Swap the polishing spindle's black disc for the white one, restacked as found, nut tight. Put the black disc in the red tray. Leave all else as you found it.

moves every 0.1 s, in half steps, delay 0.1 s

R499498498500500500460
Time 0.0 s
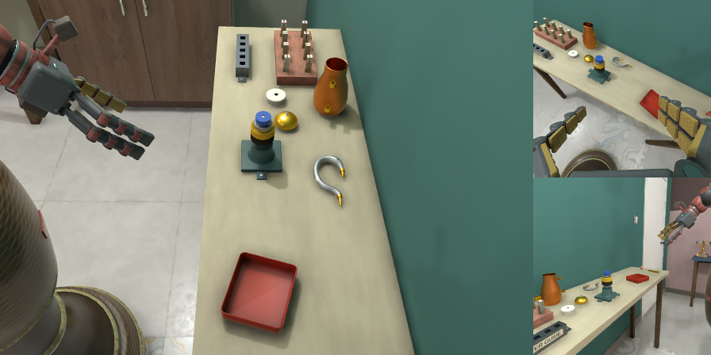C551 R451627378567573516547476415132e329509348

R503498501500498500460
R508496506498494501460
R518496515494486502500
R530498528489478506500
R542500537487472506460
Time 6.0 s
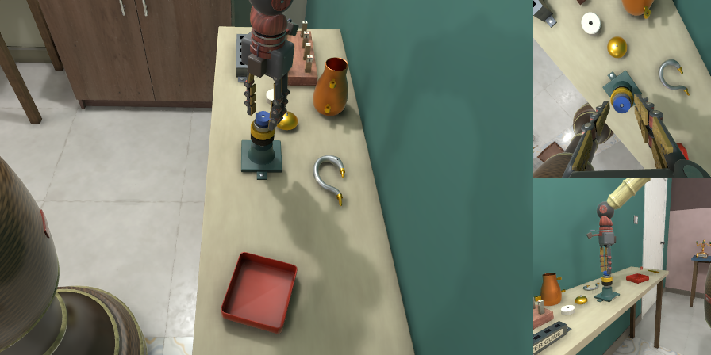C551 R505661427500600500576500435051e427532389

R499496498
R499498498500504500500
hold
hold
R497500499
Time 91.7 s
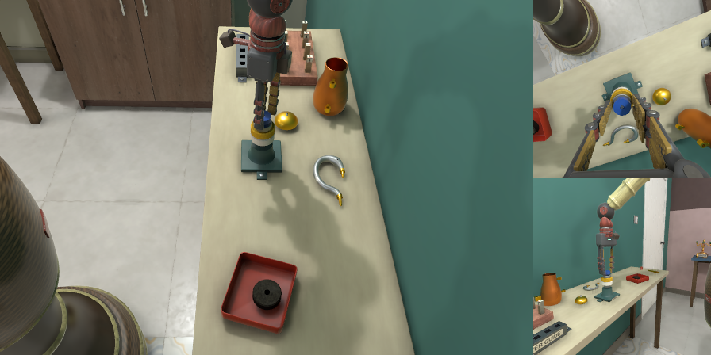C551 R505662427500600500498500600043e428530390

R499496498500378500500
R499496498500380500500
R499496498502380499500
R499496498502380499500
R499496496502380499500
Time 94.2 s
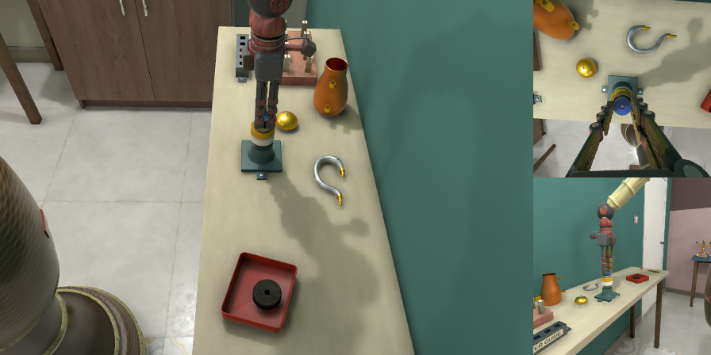C551 R505662427500600500494500400033e428531390

R497496497498620501500
R497496497499622503500
R497496497499622503500
R497496497499620503500
R497496497499620503500
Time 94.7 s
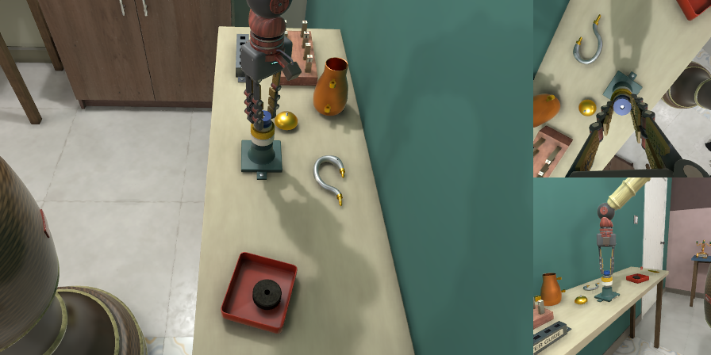C551 R505662427501600500411501455033e427531390

R497496497499620503500
R497496499499620503500
R497496499501620502500
R497496499501620502500
R499496498501622502500
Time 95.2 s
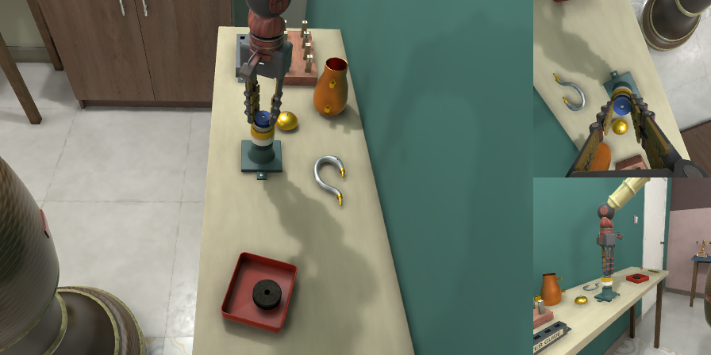C551 R505663427501600500422501563033e427531390

R499496498501622502500
R499496498501620502500
R499496498501620502500
R499496498501620502500
R499496498501620502500
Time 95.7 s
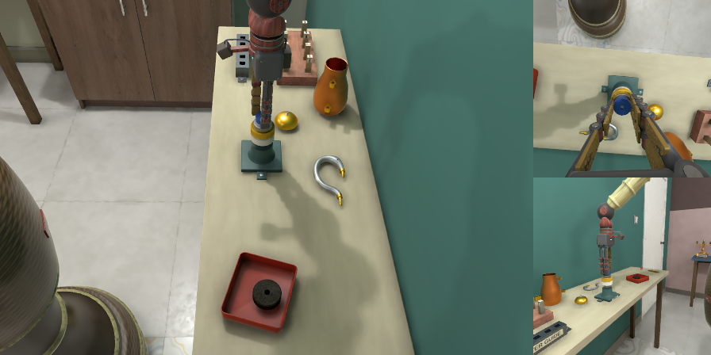C551 R505663427501600499505501600033e428531391

R499496498501620502500
R499496498501622502500
R499496498500622500500
R499496498500620500500
R499496498500620500500
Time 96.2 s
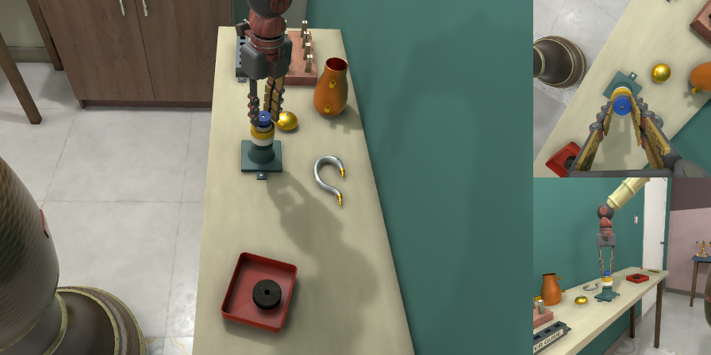C551 R505663427500600500593500537033e428531390

R499496498500620500500
R499496496500620500500
R499496496500620500500
R499496496500620500500
R499496496500614500510
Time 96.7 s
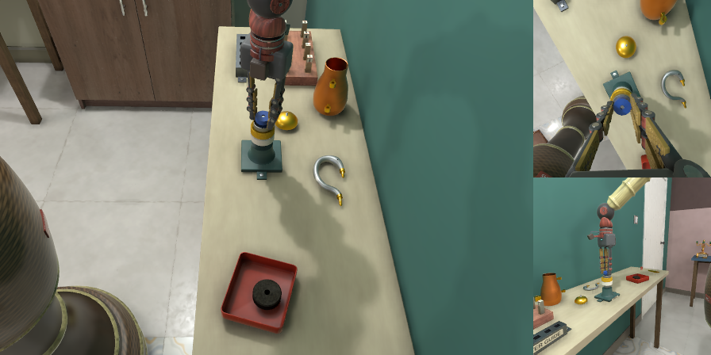C551 R505663427500600500585500447033e428531390

R499496496500574500500
R499496496500532500500
hold
hold
hold
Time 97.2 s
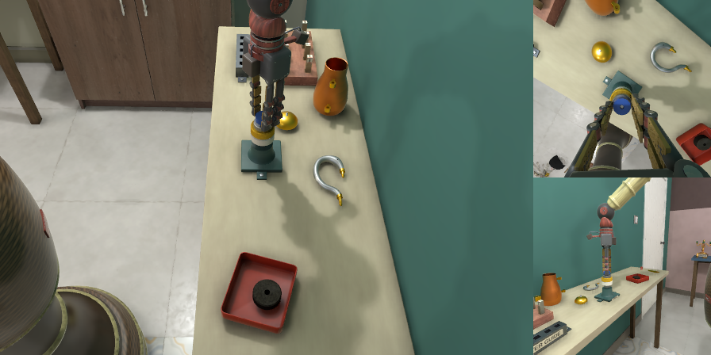C551 R505663427501600500562500422043e428531390

R497498499500492500500
R497498499500452500500
R499496498500410500500
R499496498500386500500
R499496498502380499500
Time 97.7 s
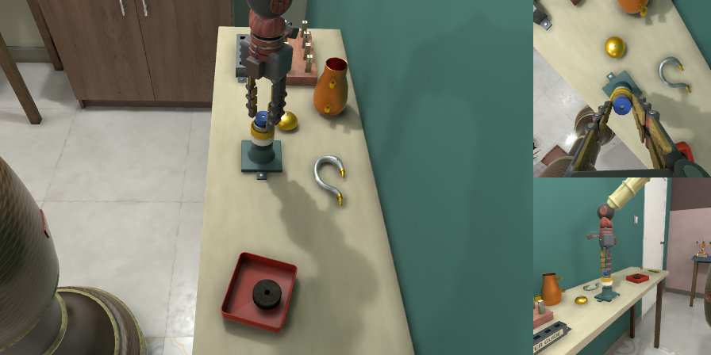C551 R505663427500600500596499471043e428531390

R497498497502380499500
R499496496500380500500
R499496496500380500500
R499496498500378500500
R499496498502380499500
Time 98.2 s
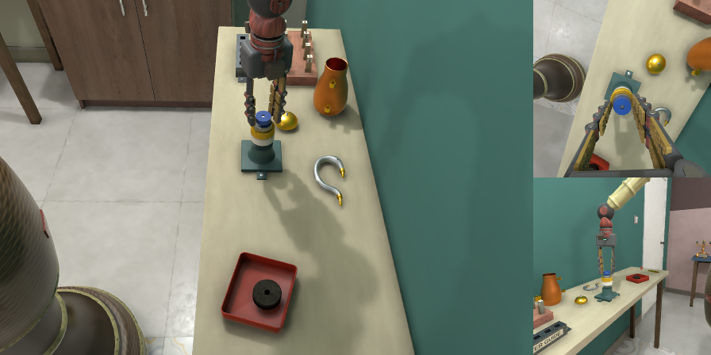C551 R505663427500600500579500561043e428531390

R499496498502380499500
R499496496500380500500
R499496496500380500500
R499496498500380500500
R499496498502380499500
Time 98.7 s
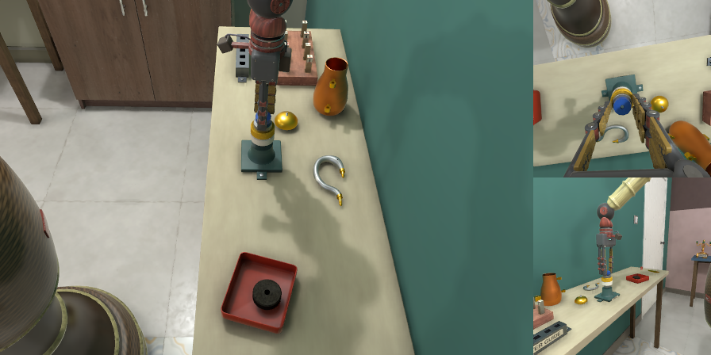C551 R505663427500600500477500597043e428531390

R497498499500380500500
R497496497500380500500
R499496496500380500500
R499496496502380499500
R499498498502380499500
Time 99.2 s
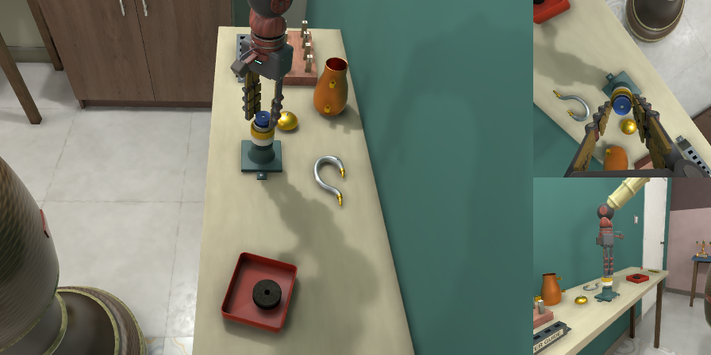C551 R505663427500600500408500540043e428531390

R497498499502380499500
R499496498500378500500
R499496496500378500500
R499496498502380499500
R497498499502380499500
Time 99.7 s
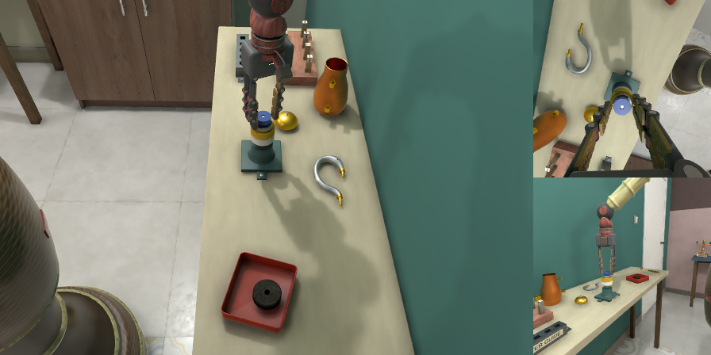C551 R505663427500600500420500440043e428532390

R499496498502380499500
R499496496502380499482
R499496496502380499500
R497498497500388500500
R497496499500426500500
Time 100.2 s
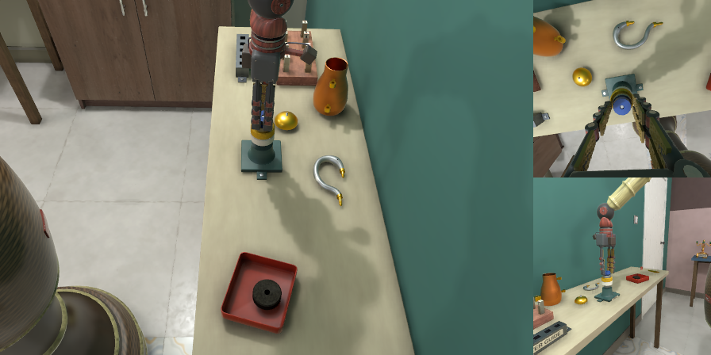C551 R505663427500600500517500401035e428532390

R499496498500468500500
hold
hold
hold
hold
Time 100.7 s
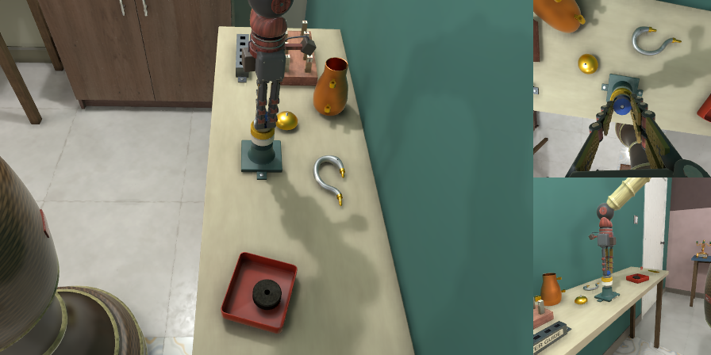C551 R505663427500600500524500403033e428532390

R499496496500548500500
R499496496500594500500
R499496496500618500490
R499496496500620500500
R499496496498620501500
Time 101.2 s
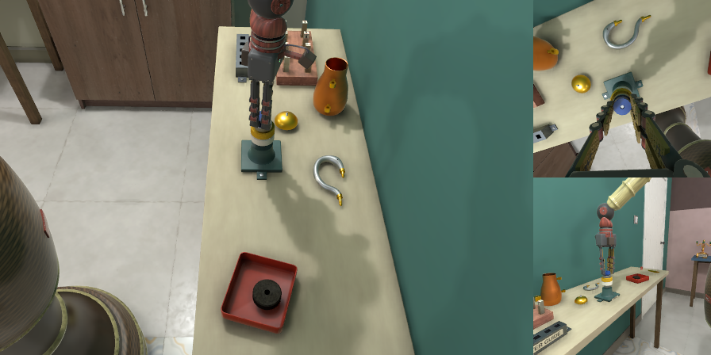C551 R505663427500600501445500417033e427532390

R499496496498620501500
R499496496498620501500
R499496496498620501500
R499496496499620503500
R499496496499620503500
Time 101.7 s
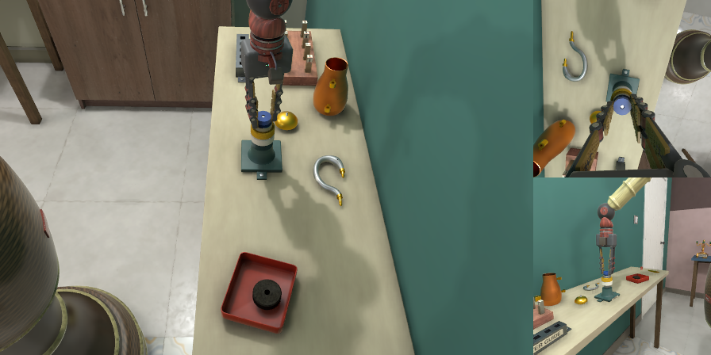C551 R505663427501600501400501495033e427531390

R497496497499620503500
R497496497499622503500
R497496497499622503500
R497496497499620504500
R497496497499620504500
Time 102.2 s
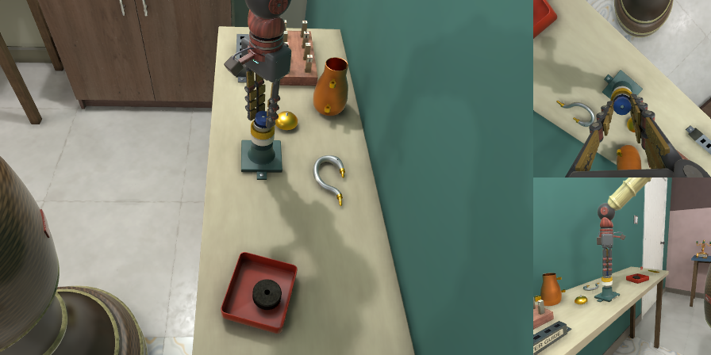C551 R505663427501600500454501589033e427531390

R497496497501620504500
R497496497501620502500
R497496499501620502500
R497496499501622502500
R497496499501622502500
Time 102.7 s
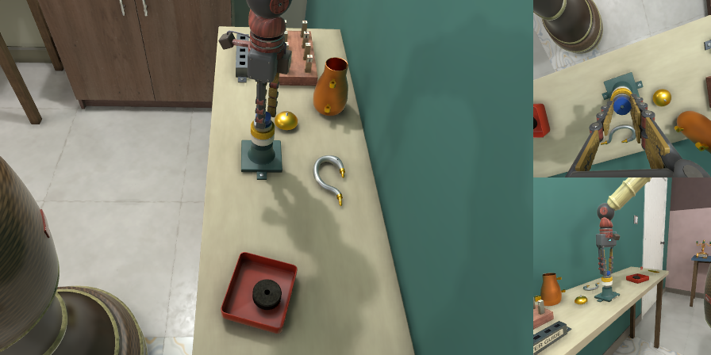C551 R505663427501600499545500589033e427532390

R499496498501620502500
R499496498501620502500
R499496498501620502500
R499496498501620502500
R499496498501620502500
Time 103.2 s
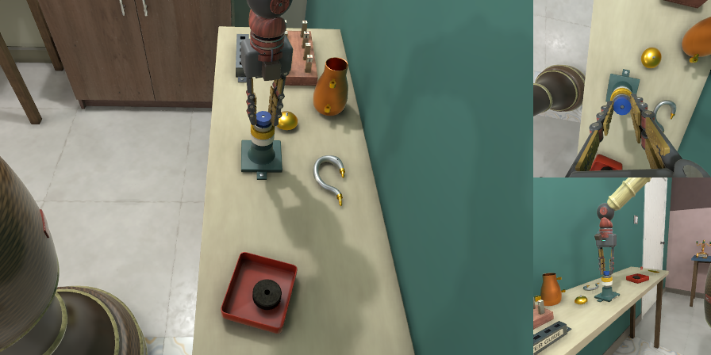C551 R505663427500600499600500496033e427532390

R499496498500622500500
R499496498500622500500
R499496498500474500500
hold
hold
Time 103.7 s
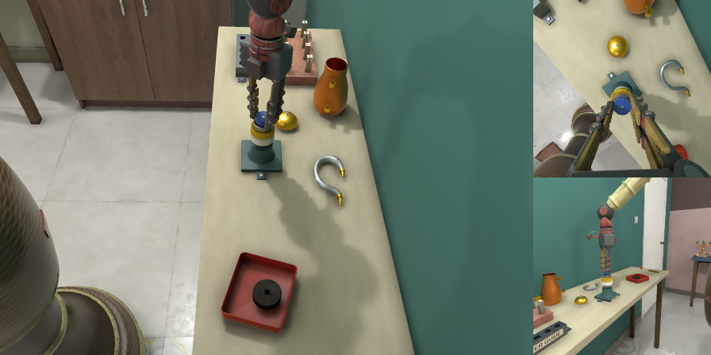C551 R505663427500600499595500469033e427532390

hold
hold
R499496496500534500500
R499496496500566500500
R499496496500586500500
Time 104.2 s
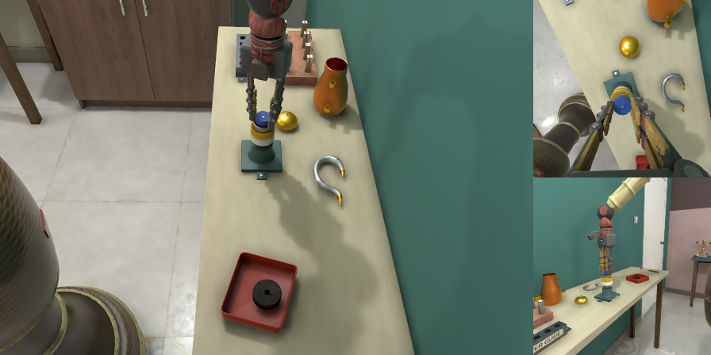C551 R505663427500600499591499459033e427532390

R499496496500584500500
R499496496500556500500
R499496496500524500500
hold
hold
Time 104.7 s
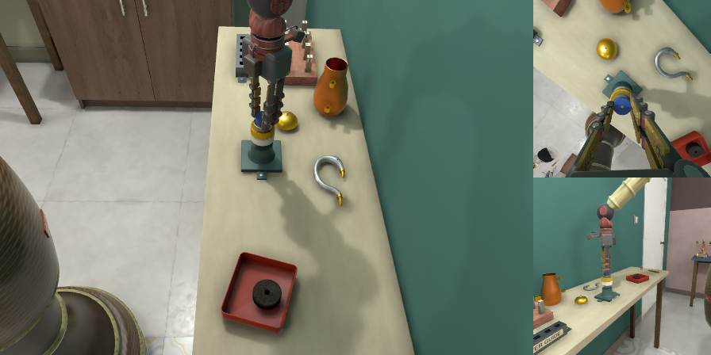C551 R505663427500600499571500429033e427532390

R499496496500508500513
hold
hold
R499496496500506500500
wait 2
R499496498500500500524
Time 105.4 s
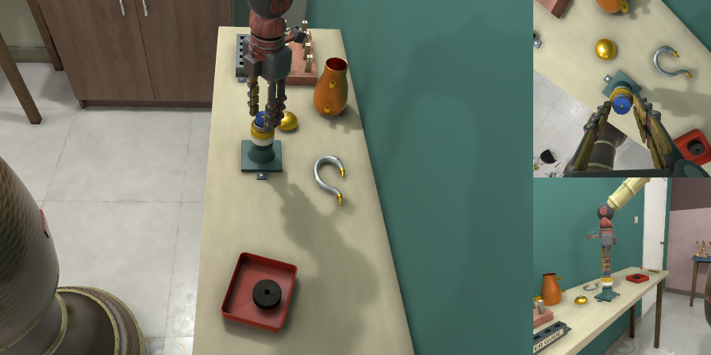C551 R505663427500600499569500427046e427532390

R499484498
R499466498
R499436498
R497418499
R497416499
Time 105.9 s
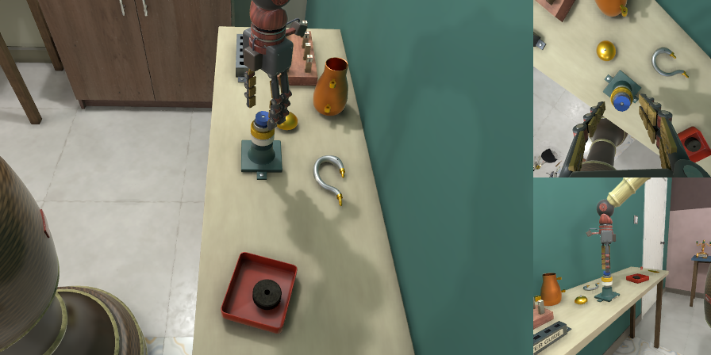C551 R505655427500600499569499428070e424527388

R497430497
R501452497
R501470497
R499486496
hold
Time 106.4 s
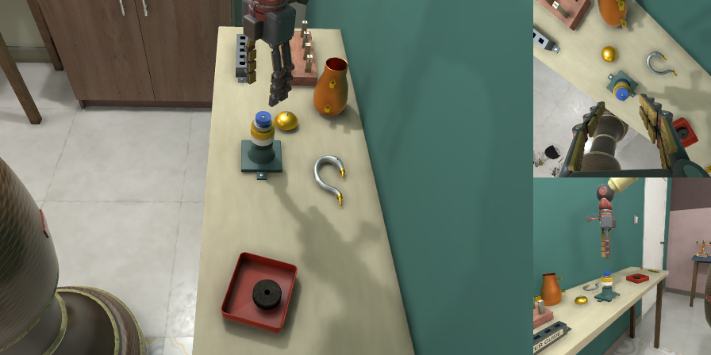C551 R505642427500600499569499427070e421523387

hold
hold
hold
hold
hold
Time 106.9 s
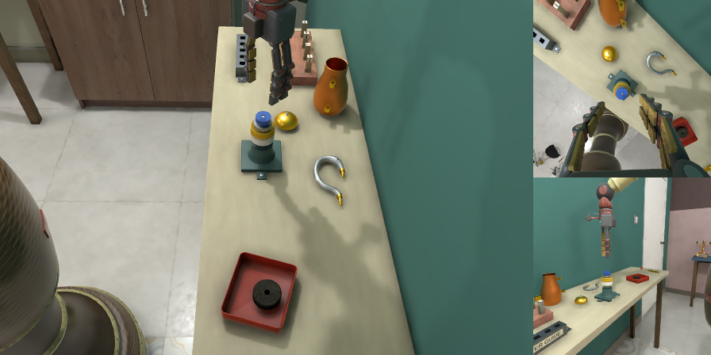C551 R505642427500600499569499427070e421523387

hold
hold
hold
hold
hold
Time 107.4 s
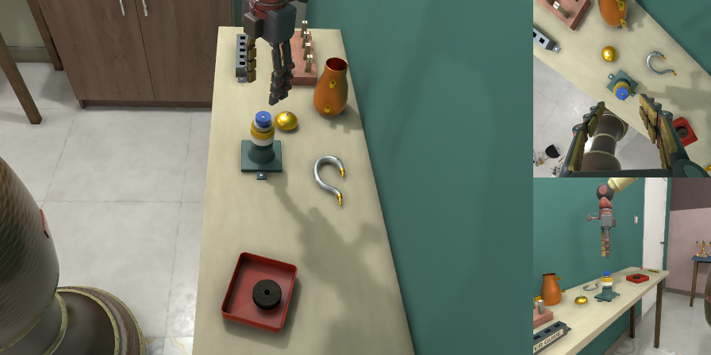C551 R505642427500600499569499427070e421523387

done
